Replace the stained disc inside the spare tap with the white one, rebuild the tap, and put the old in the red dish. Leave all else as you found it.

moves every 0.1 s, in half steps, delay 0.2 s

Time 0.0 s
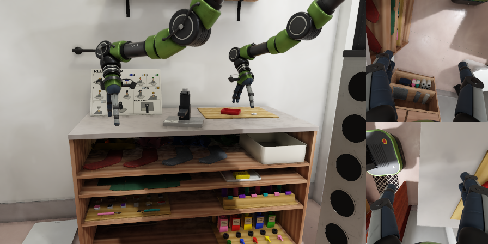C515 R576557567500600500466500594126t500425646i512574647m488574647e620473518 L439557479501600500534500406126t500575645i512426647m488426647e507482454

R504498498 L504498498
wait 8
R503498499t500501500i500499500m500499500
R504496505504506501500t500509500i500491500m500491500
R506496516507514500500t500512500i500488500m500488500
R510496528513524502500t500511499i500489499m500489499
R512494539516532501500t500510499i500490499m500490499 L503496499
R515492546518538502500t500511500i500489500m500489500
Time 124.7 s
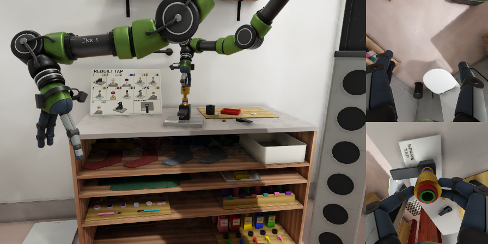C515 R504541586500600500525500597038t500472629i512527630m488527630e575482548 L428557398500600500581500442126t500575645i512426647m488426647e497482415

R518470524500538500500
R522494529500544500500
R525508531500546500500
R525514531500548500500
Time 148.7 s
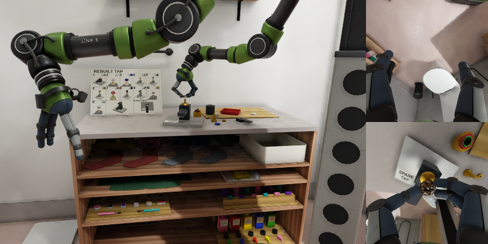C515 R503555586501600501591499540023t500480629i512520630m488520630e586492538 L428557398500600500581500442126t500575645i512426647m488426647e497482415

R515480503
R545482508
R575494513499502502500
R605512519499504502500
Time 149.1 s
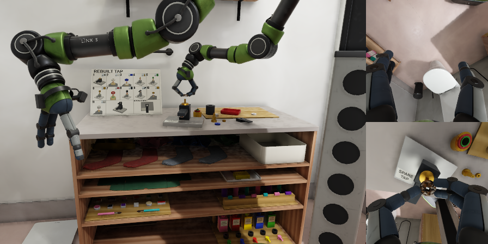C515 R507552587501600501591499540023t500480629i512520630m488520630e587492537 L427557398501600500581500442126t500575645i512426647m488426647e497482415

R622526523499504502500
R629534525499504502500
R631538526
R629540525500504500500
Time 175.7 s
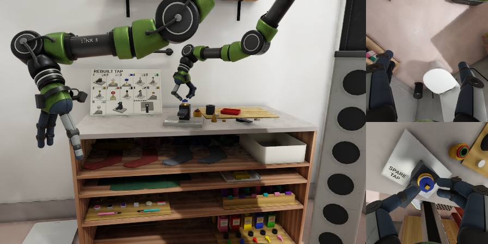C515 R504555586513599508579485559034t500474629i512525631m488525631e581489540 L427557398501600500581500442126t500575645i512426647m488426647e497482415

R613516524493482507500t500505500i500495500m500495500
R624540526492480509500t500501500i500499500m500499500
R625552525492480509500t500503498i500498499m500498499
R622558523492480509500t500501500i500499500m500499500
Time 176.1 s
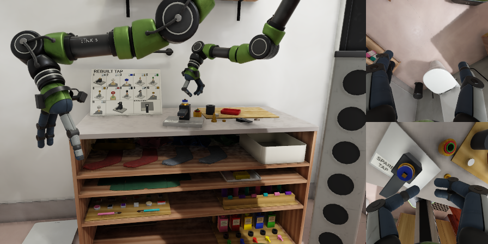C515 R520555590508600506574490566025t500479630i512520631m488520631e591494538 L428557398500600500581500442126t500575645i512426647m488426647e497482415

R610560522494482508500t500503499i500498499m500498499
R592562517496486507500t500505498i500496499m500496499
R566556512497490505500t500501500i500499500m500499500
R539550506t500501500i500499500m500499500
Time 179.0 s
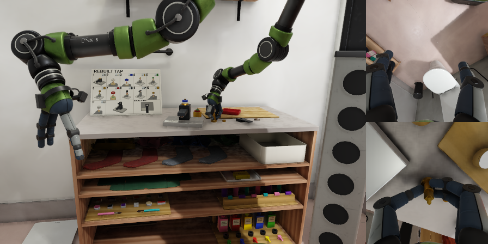C515 R543586594501600501565498576009t500486630i512511631m488512631e599494542 L428557398500600500581500442126t500575645i512426647m488426647e497482415

R503498499m500497499
R503490499t500504498
R503482499
R501474498m500496498
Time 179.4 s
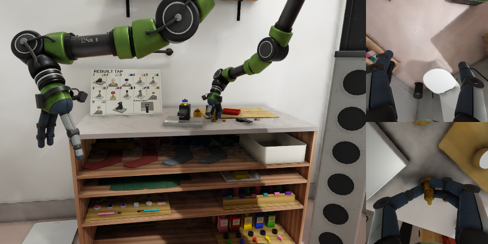C515 R543586594501600501565498576008t500487629i512512631m488513631e599495541 L428557398500600500581500442126t500575645i512426647m488426647e497482415

R501470498
R503476499i500497499
Rt500504498
Ri500497498m500495497
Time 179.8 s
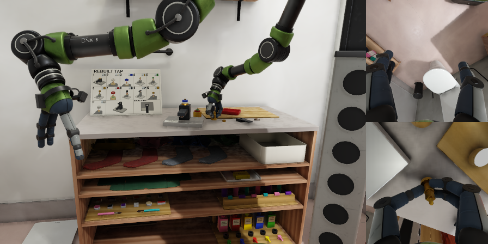C515 R543582594501600501565498576008t500488629i512512631m488513631e600496539 L428557398500600500581500442126t500575645i512426647m488426647e497482415

hold
hold
R500486500i500497498
R497470498
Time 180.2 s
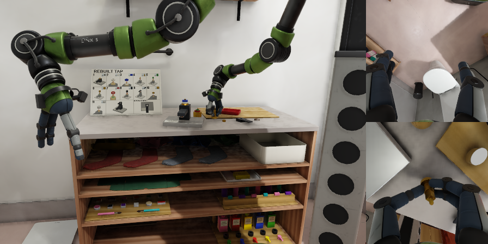C515 R543581594501600501565498576007t500488629i512512630m488513631e600496539 L428557398500600500581500442126t500575645i512426647m488426647e497482415

R482446495
R461428491501502498500
R433416485502506497500
R414412482502510494500
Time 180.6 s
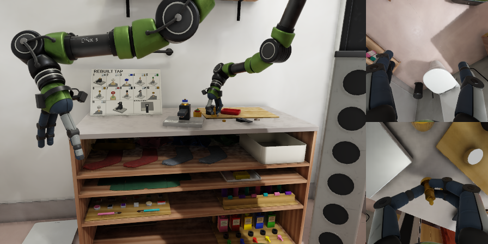C515 R542576594501600501565498576007t500488629i512512630m488513631e600496538 L428557398500600500581500442126t500575645i512426647m488426647e497482415

R399414479502510494500
R393418477502510494500
R389422475501510496500
R391428476501510496500
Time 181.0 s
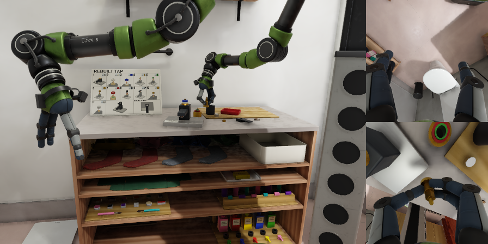C515 R527562591505600503569495572007t500488629i512512630m488513631e593494539 L428557398500600500581500442126t500575645i512426647m488426647e497482415

R400442477501510496500
R414462482502508497500
R444488487501506498500
R468508494
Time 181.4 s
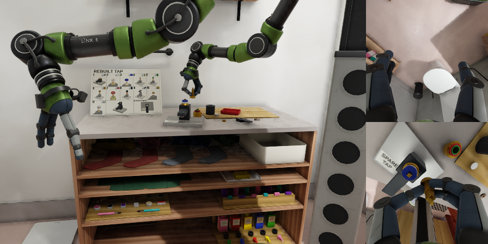C515 R509551587508600503573492568007t500488629i512512630m488513631e582489542 L428557398500600500581500442126t500575645i512426647m488426647e497482415

R491514496500502500500
hold
hold
hold
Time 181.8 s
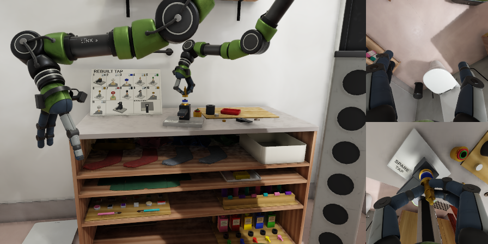C515 R503552586509600503574491567007t500488629i512512630m488513631e579487542 L428557398500600500581500442126t500575645i512426647m488426647e497482415

hold
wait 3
R503504502502500501500
R503508502
R502512501
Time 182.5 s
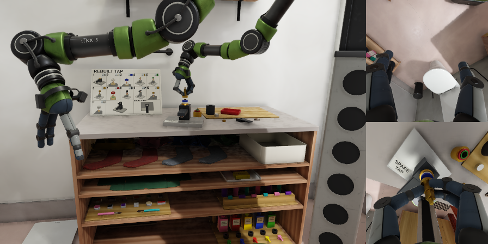C515 R503552586509600503574491567007t500488629i512512630m488513631e579487542 L428557398500600500581500442126t500575645i512426647m488426647e497482415

R503512499502500501500
R503512499
R503512499
R503510499
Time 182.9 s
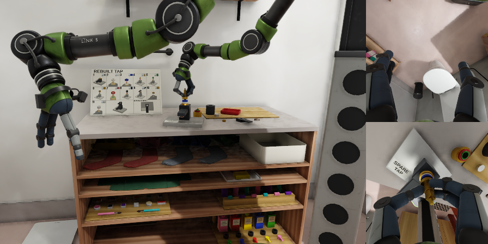C515 R503554586509600504574491567007t500488629i512512630m488513631e579487542 L428557398500600500581500442126t500575645i512426647m488426647e497482415

hold
hold
hold
Rt500502500m500496498
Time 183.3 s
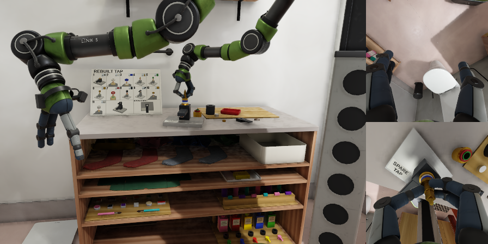C515 R503555586509600505574491567007t500488629i512512630m488513631e579487542 L428557398500600500581500442126t500575645i512426647m488426647e497482415

R503498499t500501500i500499500m500498500
R503486499t500499500i500501500m500501500
R503468499t500498500i500502500m500502500
R503436502t500497500i500504500m500504500
R505410503500502500500t500500499i500500499m500500499
R515410514501512503500t500495500i500504500m500504500
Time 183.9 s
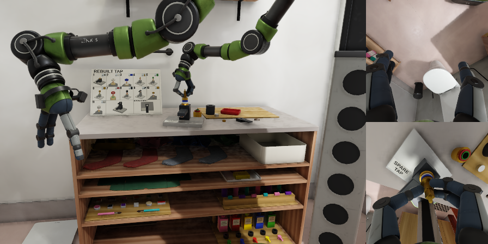C515 R503551586509600505574491567012t500486629i512514630m488515631e580488542 L427557398501600500581500442126t500575645i512426647m488426647e497482415

R523430527501526503500t500487500i500512500m500512500
R530464541499538504500t500482501i500518501m500516500
R535492549501544506500m500513500
R538512551501548506500
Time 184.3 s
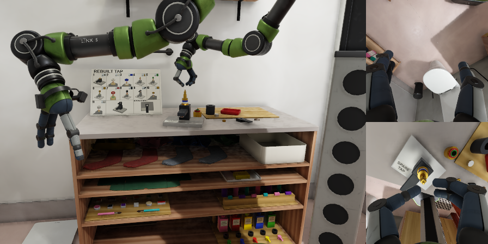C515 R505539589507600504581492557034t500474630i512524631m488525631e582489542 L428557398500600500581500442126t500575645i512426647m488426647e497482415

R538522551501548506500
R537524553500550507500
R538528551500550507500
R538534551500550507500
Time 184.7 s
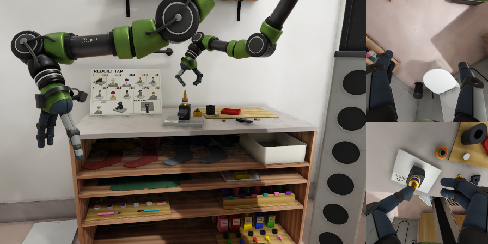C515 R511542598505600502594494533048t500467630i512532631m488532631e587491542 L428557398500600500581500442126t500575645i512426647m488426647e497482415

R538542551501548506500
R538554551499548504500
R536564550499546504500
R530574541499540504500
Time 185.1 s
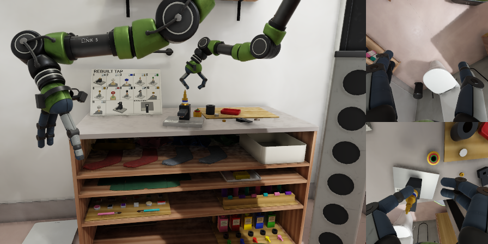C515 R518550608502600500600498501048t500467630i512532631m488532631e591492542 L428557398500600500581500442126t500575645i512426647m488426647e497482415

R526580534499532504500
R518586524501522503500
R512586515502514501500
R507576507
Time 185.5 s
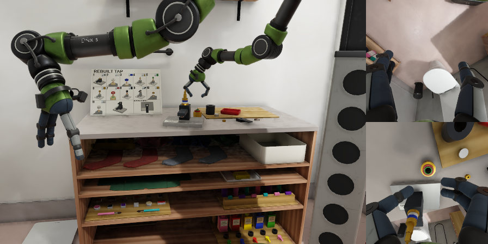C515 R521563613500600500599500483048t500467630i512532631m488532631e592492544 L428557398500600500581500442126t500575645i512426647m488426647e497482415

R506558502
R503532499
R503514499
hold
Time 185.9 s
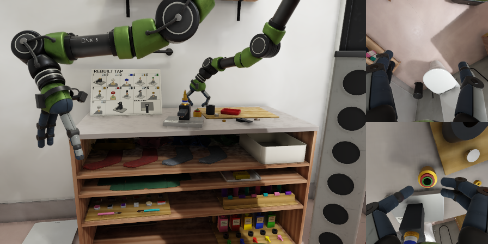C515 R522573614500600500598500481048t500467630i512532631m488532631e591490546 L428557398500600500581500442126t500575645i512426647m488426647e497482415

hold
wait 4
R503512499
R503526499
R501542498
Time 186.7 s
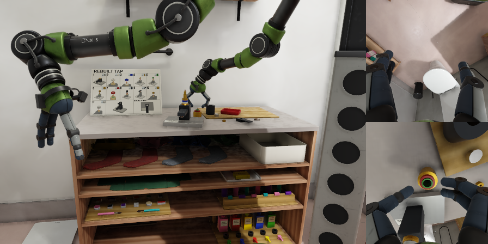C515 R522573614500600500598500482048t500467630i512532631m488532631e591490546 L428557398500600500581500442126t500575645i512426647m488426647e497482415

R501548498
R500544500
R503532499t500504500i500496500m500496500
R503518499t500505500i500495500m500495500
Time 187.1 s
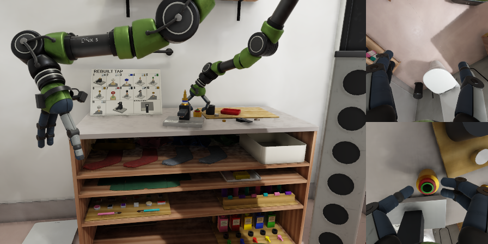C515 R522580614500600500598500482048t500467630i512532631m488532631e588488549 L428557398500600500581500442126t500575645i512426647m488426647e497482415

hold
R503502499t500506500i500495500m500499500
Rt500502499i500498499m500498499
Rt500506497i500496498m500495498
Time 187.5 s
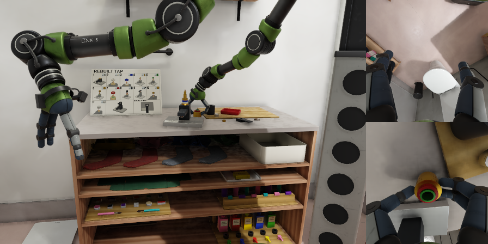C515 R522584614500600500598500482041t500471630i512529631m488529631e587487551 L428557398500600500581500442126t500575645i512426647m488426647e497482415

R503498499t500509495i500493497m500492497
R503490499t500510495i500492497m500492497
R503480499t500510496m500492498
R503472499
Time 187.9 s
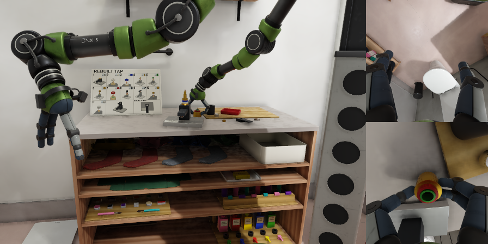C515 R522584614500600500598500482038t500473629i512528630m488528630e587487551 L428557398500600500581500442126t500575645i512426647m488426647e497482415

R503468499
R503474499
hold
hold
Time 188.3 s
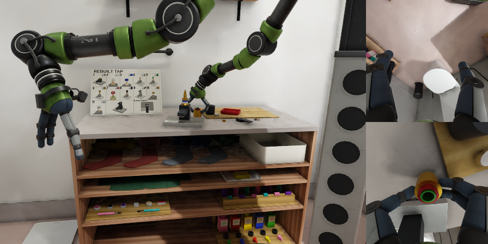C515 R522580614500600500598500482038t500473629i512528630m488528631e589489548 L428557398500600500581500442126t500575645i512426647m488426647e497482415

hold
hold
R503484499
R501468498
R499438497499498502500
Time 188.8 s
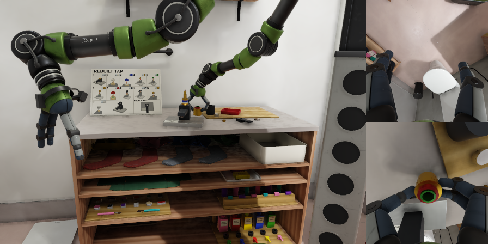C515 R522579614500600500598500482038t500473629i512528630m488528631e589489548 L428557398500600500581500442126t500575645i512426647m488426647e497482415

R499412494499492502500
R494394487500482500500
R490390479500470500500
R484402470500460500500
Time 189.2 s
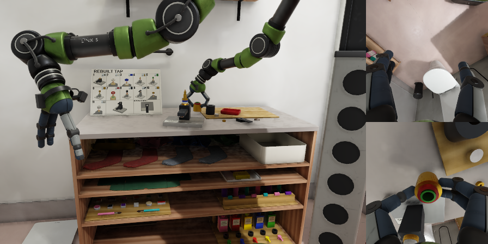C515 R521569613500600500599500484038t500473629i512528630m488528631e592492544 L428557398500600500581500442126t500575645i512426647m488426647e497482415

R482418469500454500500
R480434468498452499500
R480442468498452499500
R480452468498454499500
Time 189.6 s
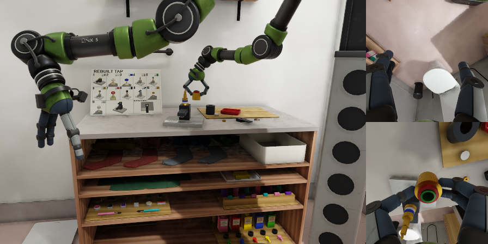C515 R518553609500600501600500506038t500473629i512528630m488528631e592492543 L428557398500600500581500442126t500575645i512426647m488426647e497482415

R482458466500454500500
R482462466499454502500
R482464466499452502500
R482468466498452499500
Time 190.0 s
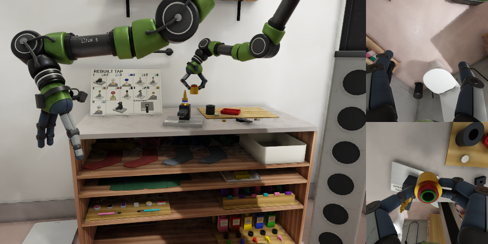C515 R514545603500600501593500536038t500473629i512528630m488528631e589491544 L428557398500600500581500442126t500575645i512426647m488426647e497482415

R480470468498452499500
R480470468500454500500
R480470468499454502500i500492497m500491497
R482470466499454502500
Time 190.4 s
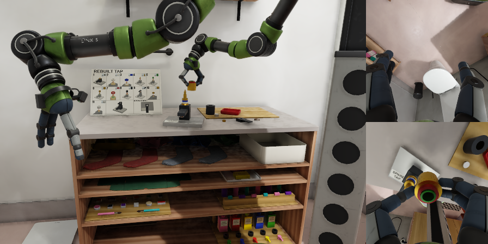C515 R511540598500600500582500558038t500473629i512528630m488528631e585489546 L428557398500600500581500442126t500575645i512426647m488426647e497482415

R483470467500452500500
R482472466500452500500
R483476467498452499500
R480482468498454499500
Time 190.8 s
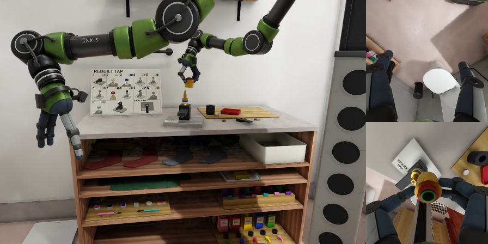C515 R508536592500600500563500578038t500473629i512528630m488528631e581486546 L428557398500600500581500442126t500575645i512426647m488426647e497482415

R482492469498456499500
R488508478500468500500
R494518487500480500500
R502518494
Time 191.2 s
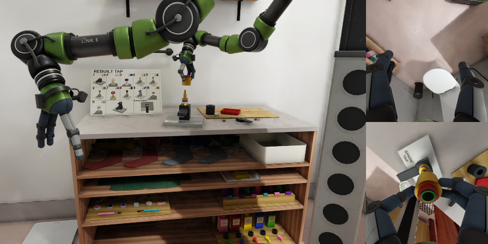C515 R504533587500600500541500591038t500473629i512528630m488528631e577484547 L428557398500600500581500442126t500575645i512426647m488426647e497482415

hold
R503502499
hold
hold
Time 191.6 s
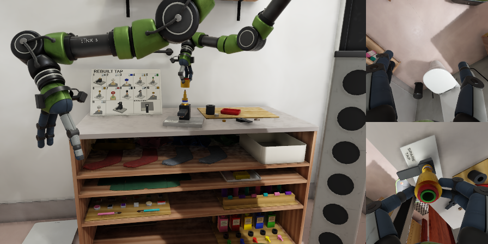C515 R503536586500600500535500594038t500473629i512528630m488528631e576484547 L428557398500600500581500442126t500575645i512426647m488426647e497482415

hold
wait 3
R503508499
R503520499
R503532499
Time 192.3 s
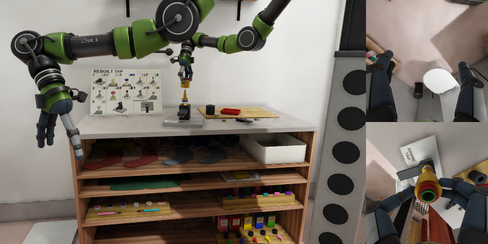C515 R503537586500600500535500594038t500473629i512528630m488528631e576483547 L428557398500600500581500442126t500575645i512426647m488426647e497482415

R503540499
R503544499
R503546499
R503546499
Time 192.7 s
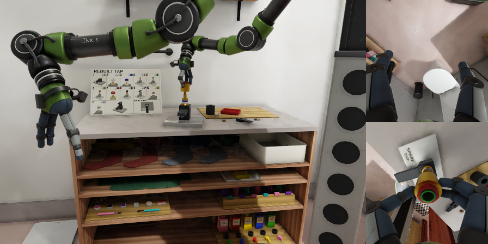C515 R503543586500600500535500594038t500473629i512528630m488528631e576483547 L428557398500600500581500442126t500575645i512426647m488426647e497482415

R503546499
R503540499
R504534501
R504526501
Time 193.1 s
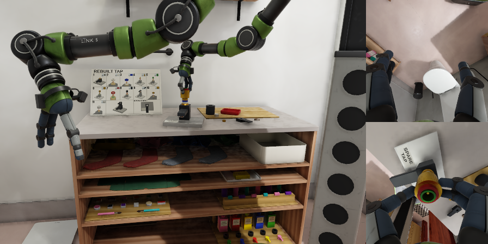C515 R503551586500600500535500594038t500473629i512528630m488528631e575483547 L428557398500600500581500442126t500575645i512426647m488426647e497482415

R504522501
R503518499t500508497i500491497m500491496
R503520499
R503512499
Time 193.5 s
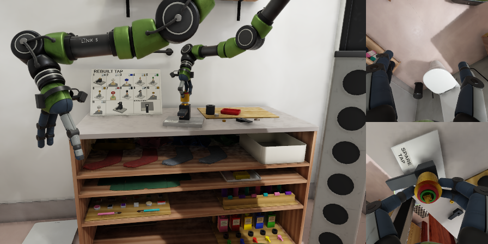C515 R503556586500600500535500594038t500473629i512528630m488528630e575482548 L428557398500600500581500442126t500575645i512426647m488426647e497482415

R503504499
hold
hold
R503500499500510500500i500493498m500492498
R503500499500524500500t500508498m500493498
